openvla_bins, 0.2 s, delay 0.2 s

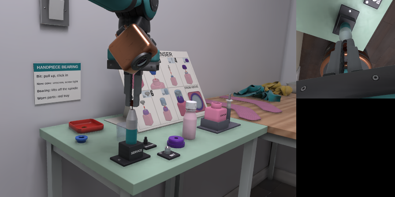R -36 6 617, -4 98 17, 98 7 -19, 7. Camera 267, 5 -98 -19

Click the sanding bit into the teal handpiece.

128 128 128 128 128 128 1
